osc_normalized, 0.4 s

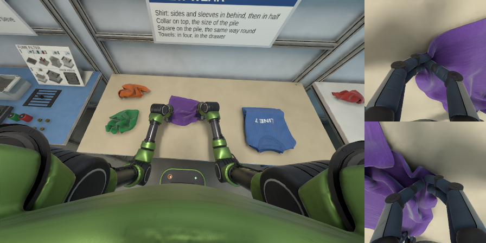R 563 -111 819, 0 0 -100, -87 -49 0, 1, tips 0 -10 145, 12 7 146, -12 9 146. L 533 124 819, 0 0 -100, 86 -50 0, 0, tips 0 6 145, 12 0 145, -12 -6 146. Base. Head 3 63. Camera 95 3 1646, 45 2 -89, 5 -100 0

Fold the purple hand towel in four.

[-0.010, -0.013, 0.079, 0.000, 0.000, 0.000, 1.00, 0.000, 0.000, 0.000, 0.000, 0.000, 0.000, 0.000, 0.000, 0.000, -0.004, -0.007, 0.079, 0.000, 0.000, 0.000, 1.00, 0.000, 0.000, 0.000, 0.000, 0.000, 0.000, 0.000, 0.000, 0.000, 0.000, 0.000, 0.000, 0.000, 0.000]
